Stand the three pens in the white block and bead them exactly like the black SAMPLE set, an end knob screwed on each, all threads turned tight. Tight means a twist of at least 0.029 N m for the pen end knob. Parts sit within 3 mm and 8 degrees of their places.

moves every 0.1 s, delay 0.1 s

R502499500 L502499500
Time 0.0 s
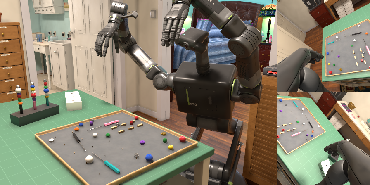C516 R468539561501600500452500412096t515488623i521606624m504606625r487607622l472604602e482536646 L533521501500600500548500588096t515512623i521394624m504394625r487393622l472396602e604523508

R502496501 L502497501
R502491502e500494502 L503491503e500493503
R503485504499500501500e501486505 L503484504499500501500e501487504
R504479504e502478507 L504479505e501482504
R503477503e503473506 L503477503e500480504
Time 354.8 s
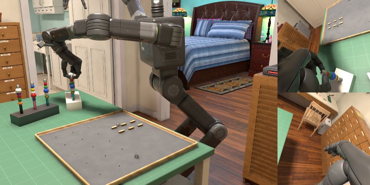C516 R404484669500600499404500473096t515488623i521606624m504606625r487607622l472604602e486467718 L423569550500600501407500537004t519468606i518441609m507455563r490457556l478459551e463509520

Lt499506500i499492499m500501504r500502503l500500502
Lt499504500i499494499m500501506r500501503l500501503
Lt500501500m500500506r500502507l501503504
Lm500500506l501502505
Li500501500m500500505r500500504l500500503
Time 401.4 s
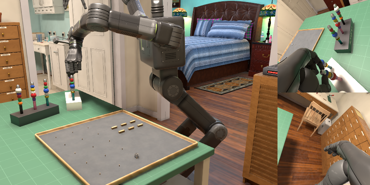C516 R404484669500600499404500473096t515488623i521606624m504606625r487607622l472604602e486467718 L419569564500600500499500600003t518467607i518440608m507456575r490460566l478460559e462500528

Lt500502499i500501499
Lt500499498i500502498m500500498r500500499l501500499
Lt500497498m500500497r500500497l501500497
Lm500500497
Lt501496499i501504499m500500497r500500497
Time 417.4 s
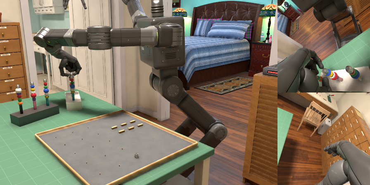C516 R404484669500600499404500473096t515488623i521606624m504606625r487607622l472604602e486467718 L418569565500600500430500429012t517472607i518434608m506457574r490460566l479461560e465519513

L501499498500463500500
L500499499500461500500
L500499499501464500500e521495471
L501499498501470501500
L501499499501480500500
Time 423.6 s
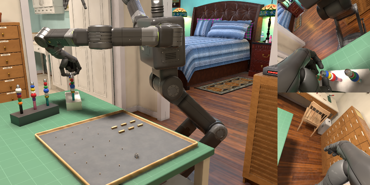C516 R404484668500600499404500473096t515488623i521606624m504606625r487607622l472604602e486467718 L418569565500600500430500428011t518472606i517434608m506456574r490460566l479461559e465518514

hold
hold
Lt500497500i500503500
Lt500495500i501505500
hold
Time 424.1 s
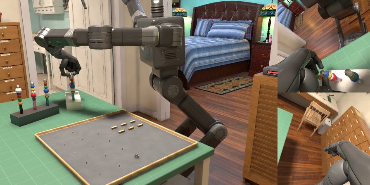C516 R404484669500600499404500473096t515488623i521606624m504606625r487607622l472604602e486467718 L418569565500600500431500428009t518470606i518436608m506456574r490460566l479461559e465518513

Li501505500
Lt500503500i500505500
Li500505500
Lt500500499i500501499
Lt500495498i501503497m500500498r500500498l500499499
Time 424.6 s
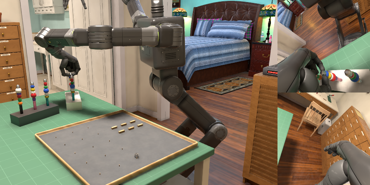C516 R404484669500600499404500473096t515488623i521606624m504606625r487607622l472604602e486467718 L418569565500600500431500428006t518470607i518443608m507456574r490460566l479461559e465518513

Lt501491496i502506495m500500497r500500497l501500497
Lt501492496i502507496m500500497
Lt501492497i501508497m500500497r500500497l501499497
Lt500494498i500507498m500500497r500500497l501500497
Lt500497499i500504499m500500497l500500498
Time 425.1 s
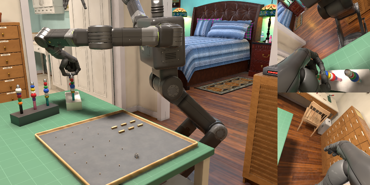C516 R404484669500600499404500473096t515488623i521606624m504606625r487607622l472604602e486467718 L418569565500600500431500428001t518466605i519443607m507456570r490460562l479460556e465518513

Lt500498499i500503499m500500497r500500497l500500498
Lm500500497l500499498
Lm500500497r500499498
Li501504498m500500497r500499498
Lm500499498l500499499
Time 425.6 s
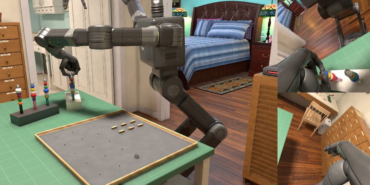C516 R404484669500600499404500473096t515488623i521606624m504606625r487607622l472604602e486467718 L418569565500600500431500428002t518466606i518443608m507456565r490459558l479460553e465518513

hold
Lr499499499
L501499499500502500500
L501499499500511500500
L501500500500522501500e490498521
L502500501500535501500r500499500
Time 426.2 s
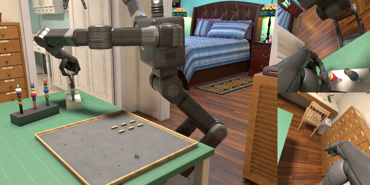C516 R404484668500600499404500473096t515488623i521606624m504606625r487607622l472604602e486467718 L418569564500600500423500436002t518466606i519443608m507455564r490458557l478459552e463518517

L502499500500543500500t499496498i501505497r500499499e488496535
L502499500500539500500t499495498i501506497l500499499
L502499499499530500500t499494497i501507496m500500499r500499499e495492521
L502499498499517500500t499495497i501506497
Lt499496498i501505498
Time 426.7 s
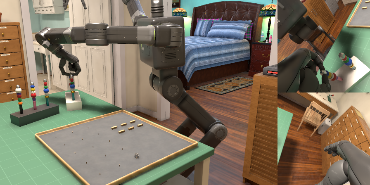C516 R404484669500600499404500473096t515488623i521606624m504606625r487607622l472604602e486467718 L418569565500600500400500493002t519466606i519443607m507455563r490457556l478458551e459515530

Lt499498499i501504499
hold
Lm500500501
L501499500500503500500t499497498i501505497
L502499499500514500500e499488509
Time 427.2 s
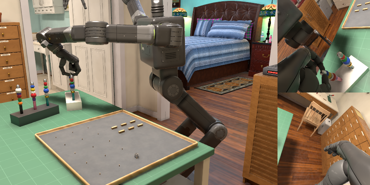C516 R404484669500600499404500473096t515488623i521606624m504606625r487607622l472604602e486467718 L418569565500600500400500495002t519466606i519443608m507455563r490457556l478458551e459515530

L502499499500524500500m500500499e499481514
L502499499500528500500
L502499499500525500500e499490510
L501499499500515500500
Lt498497498
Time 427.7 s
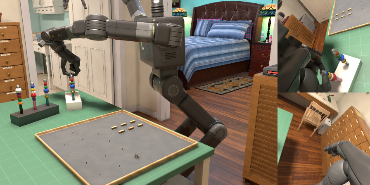C516 R404484669500600499404500473096t515488623i521606624m504606625r487607622l472604602e486467718 L419569564500600500406500535002t519466606i519443607m507455562r490457556l478458551e458508535

hold
hold
Lt498496498
Lt499495498i501506497
Lt499494497i501508496
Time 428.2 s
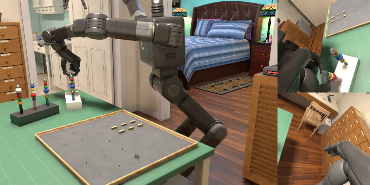C516 R404484669500600499404500473096t515488623i521606624m504606625r487607622l472604602e486467718 L419569564501600500407501536002t519466606i519443607m507455562r490457556l478458551e458508535

Lt499493496
Lt499491495i501509495
Lt499493496i501507496
Lt500497498i501504498
Lt500499500i500501500
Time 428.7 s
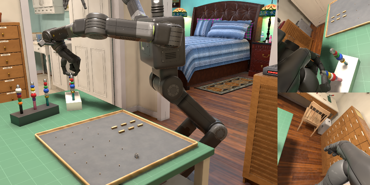C516 R404484669500600499404500473096t515488623i521606624m504606625r487607622l472604602e486467718 L419569564501600500407501536002t518466606i519443607m507455562r490457556l478458551e458508535

Lt500501500i500499500
Lt500502500i500499500
Lt500503500i500499499
Lt500503501i500498500
Lt499505500i499494500m500501503r500501502l500501501
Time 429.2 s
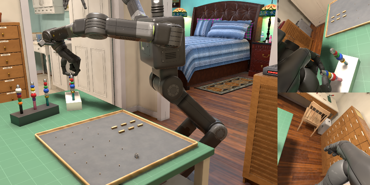C516 R404484669500600499404500473096t515488623i521606624m504606625r487607622l472604602e486467718 L419569564501600500407500536006t519469606i518440607m507455562r490457556l478458551e458508535

Lt499502500m500501506r500500504l501503503
Lm500500507r500501504l500501504
Lm500500506r500502506l500501503
Lm500500505r500502505l500499504
Lm500501504r500501504l501501504
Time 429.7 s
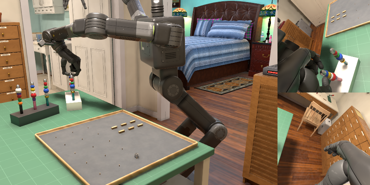C516 R404484669500600499404500473096t515488623i521606624m504606625r487607622l472604602e486467718 L419569564501600500407500536011t518471606i517435608m507456571r490459563l478460555e458508535

L501496499l501501504
L501487499r500500502e502489502
L500480495499498502500e503482500
L497480482496490506500e506479491
L494483467493482509500
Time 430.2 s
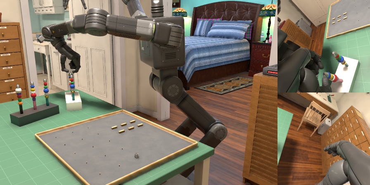C516 R404484669500600499404500473096t515488623i521606624m504606625r487607622l472604602e486467718 L418563562497600498405498531010t518471606i517435608m507457574r490460566l479461559e460502534

L493485455490477511500
L494487450489474512500
L496488448488472513500e514487470
L499490450489472512500e515486473
L501491451490472512500e516487473
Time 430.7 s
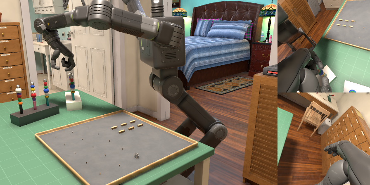C516 R404484668500600499404500473096t515488623i521606624m504606625r487607622l472604602e486467718 L415557535483595472403479486010t518471606i517435608m507457574r490460566l479461559e466495519

L503492451490472512500e517489473
L505494451490471512500
L507495451491471512500
L510496451491471511500
L512497454491471511500e521493476
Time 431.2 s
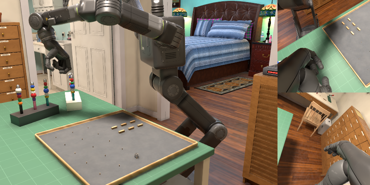C516 R404484668500600499404500473096t515488623i521606624m504606625r487607622l472604602e486467718 L418553509486584447429455447010t518471606i517435608m507457574r490460566l479461559e477492504

L514499455492471511500e523492477
L516500456492471511500e526501472
L519502457493470511500
L520504458494470511500
L520504460494470511500e529509473
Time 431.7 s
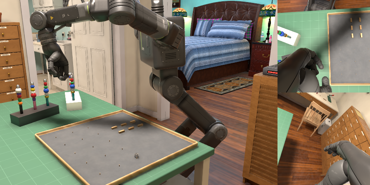C516 R404484668500600499404500473096t515488623i521606624m504606625r487607622l472604602e486467718 L428554485504574433475436427010t518471606i517435608m507457574r490460566l479461559e490491491

L522506461494470511500
L524508463494470511500e532514474
L525508464495470512500e533513476
L526510466495470512500e534512479
L526511468496470511500e534509483
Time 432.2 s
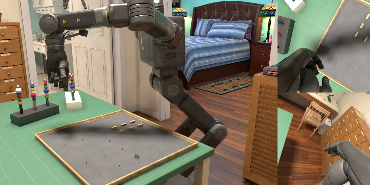C516 R404484668500600499404500473096t515488623i521606624m504606625r487607622l472604602e486467718 L441558466527570434529429436010t518471606i517435608m507457574r490460566l479461559e508498478

L527512469497470512500e534514483
L527512470497470512500e538518484
L528514472497471512500e538520486
L529515474498471513500e539517489
L530516475498470513500
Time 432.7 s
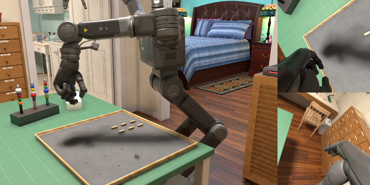C516 R404484668500600499404499473096t515488623i521606624m504606625r487607622l472604602e486467718 L457566451544575450571437468010t518471606i517435608m507457574r490460566l479461559e528506471

L530517476499470513500
L529517478499471514500
L530518479499471515500
L530518480500472515500
L530519482500472514500
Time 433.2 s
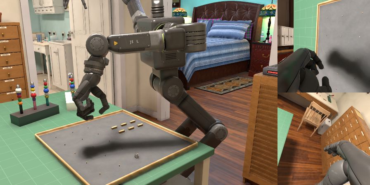C516 R405484668500600499404499473096t515488623i521606624m504606625r487607622l472604602e486468718 L473576441543586473590459514010t518471606i517435608m507457574r490460566l479461559e550518470

L530519483501472515500
L531520484501472516500
L532519485501472517500
L532520487502473517500
L532521489502473518500e540523520
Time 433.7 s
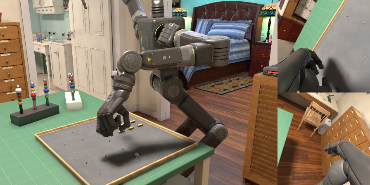C516 R405484668500600499404499473096t515488623i521606624m504606625r487607622l472604602e485468718 L490588433524597493579484559010t518471606i517435608m507457574r490460566l479461559e571529477

L529520490502475517500e535524521
L524519493502479515500e527521519
L519516496501485511500e520517516
L511510498501491507500
L504505499500495503500
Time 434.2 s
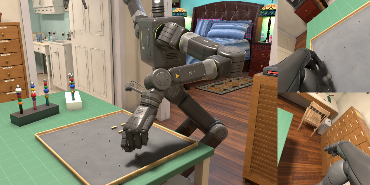C516 R405484668500600499404499473096t515488623i521606624m504606625r487607622l472604602e486467718 L501597431501600500558500582010t518471606i517435608m507457574r490460566l479461559e584539486

hold
L499500500500500500500
hold
hold
hold
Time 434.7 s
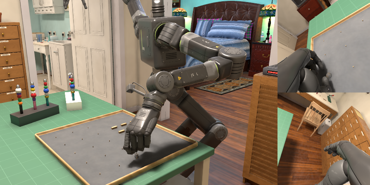C516 R405484668500600499404499473096t515488623i521606624m504606625r487607622l472604602e486467718 L501597430500600500556500583010t518471606i517435608m507457574r490460566l479461559e584539487

hold
L498499501
L498499502
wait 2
L499500500
L499505500
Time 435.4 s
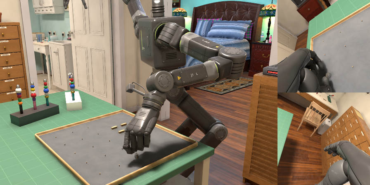C516 R405484668500600499404499473096t515488623i521606624m504606625r487607622l472604602e486467718 L501598431500600500556500583010t518471606i517435608m507457574r490460566l479461559e584539487

L499510500
L499512500
L499511501
L499508500
L499504500
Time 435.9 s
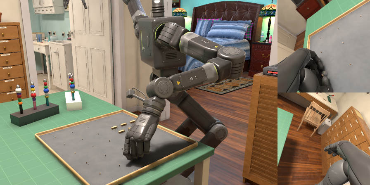C516 R405484668500600499404499473096t515488623i521606624m504606625r487607622l472604602e486467718 L501603431500600500556500583010t518471606i517435608m507457574r490460566l479461559e583539486

L499502500
hold
hold
Lt500497500i500502501
Lt500495500i501504501
Li501504500
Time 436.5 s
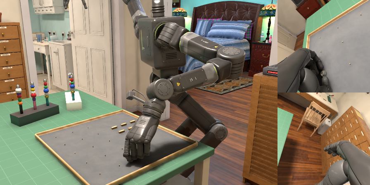C516 R405484668500600499404499473096t515488623i521606624m504606625r487607622l472604602e486467718 L501603430500600500556500583007t518469606i518437608m507457574r490460566l479461559e583539486

Li501505500
Li500505500
Lt500502500
Li499500500
Lt500498499i500501499m500500499r500500499l500500499
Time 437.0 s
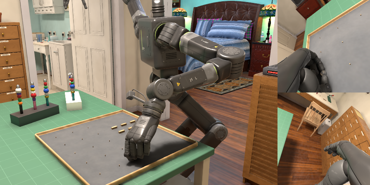C516 R405484668500600499404499473096t515488623i521606624m504606625r487607622l472604602e486467718 L501603431500600500556500583004t518468606i518442608m507457574r490460566l479461559e583539486

Lt501495498i501504498m500500497r500500497l501500497
Lt501495498i501504498
Lt500495498i501506498m500500497r500500497
Lt500495498m500500497r500500497l501500497
Lm500500497
